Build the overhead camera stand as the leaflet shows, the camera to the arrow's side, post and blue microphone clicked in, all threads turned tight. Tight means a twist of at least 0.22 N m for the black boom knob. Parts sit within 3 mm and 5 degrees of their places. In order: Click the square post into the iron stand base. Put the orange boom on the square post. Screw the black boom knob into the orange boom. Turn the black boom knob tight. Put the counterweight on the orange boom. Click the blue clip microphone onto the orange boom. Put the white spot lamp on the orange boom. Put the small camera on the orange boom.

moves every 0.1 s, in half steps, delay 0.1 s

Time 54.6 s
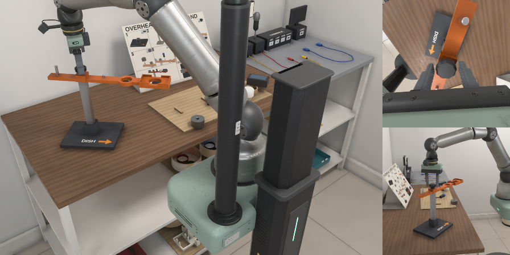C533 R404632538500600500446500584047e477561486

R500500500500384500500
R500500500500384500500
R500500500500382500500
R500500500500382500500
R500500500500384500500
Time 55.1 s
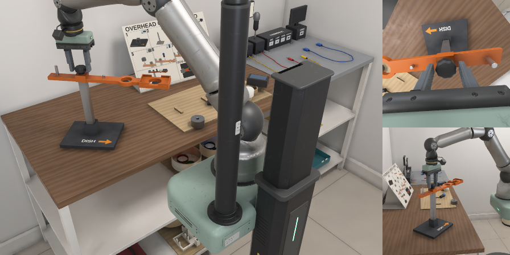C533 R404633538500600500401500489047e480560491

R500500500498382499500
R500500500498382499500
R500500500500384500500
R500500500500384500500
R500500500500384500500
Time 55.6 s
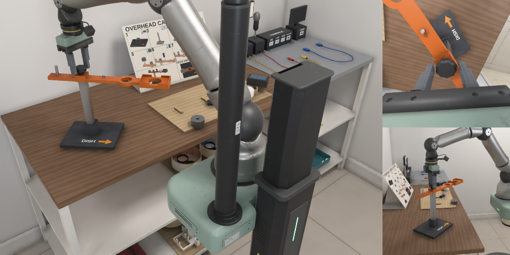C533 R404632538500600500456500410047e483560496

R500500500500382500500
R500500500500382500500
R500500500500382500500
R500500500500384500500
R500502500500384500500
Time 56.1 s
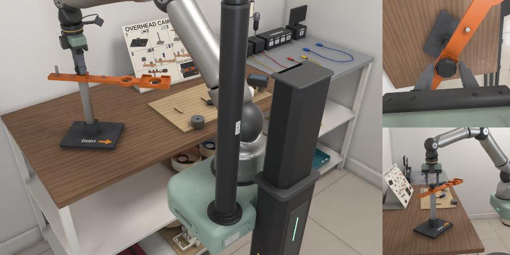C533 R404632538500600500561500421047e485561501

R500502500500382500500
R500500500500382500500
R500500500500384500500
R500500500500384500500
R500500500500392500500
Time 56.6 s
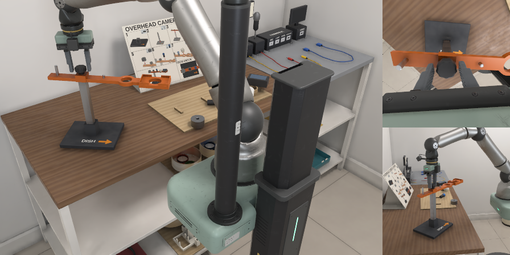C533 R404632538500600500598500520047e488562507

R500500500500432500500
R500500500500476500500
hold
hold
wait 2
R500502500
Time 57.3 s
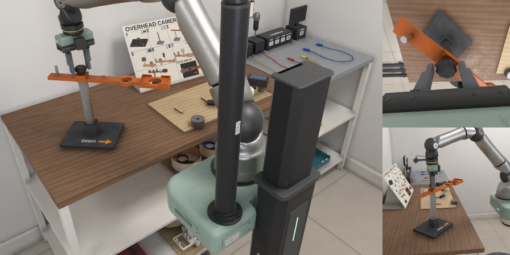C533 R404632538500600500575500567047e489564510

hold
hold
hold
R500500500500548500460
R500500500500598500460
R500500500500616500460
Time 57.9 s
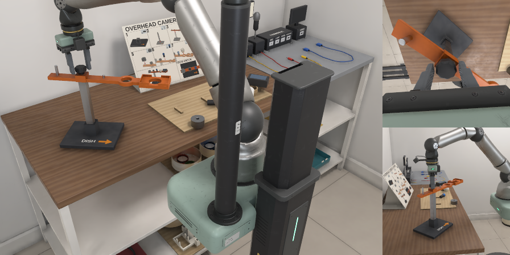C533 R404633538500600500584500555042e489563509

R500500500499618502490
R500500500500618500490
R500500500500616500490
R500500500500616500500
R498500499500618500500
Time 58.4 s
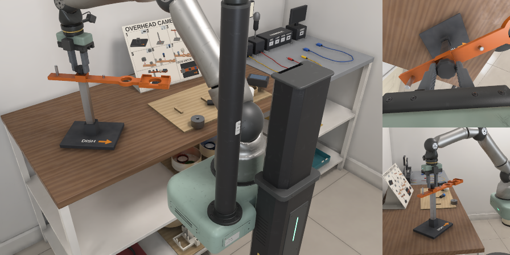C533 R404633538500600500586500450036e486561503

R500500500500618500500
R500500500500616500500
R499500502500618500500
R499500502500618500500
R500500500500616500500
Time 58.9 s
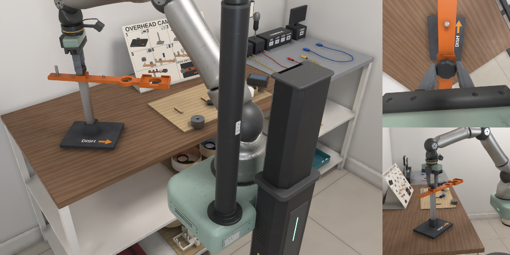C533 R404633538500600500481500402036e483560496

R499500502500616500500
R499500502501618498500
R499500502501618498500
R499500502500618500500
R499500502500616500500
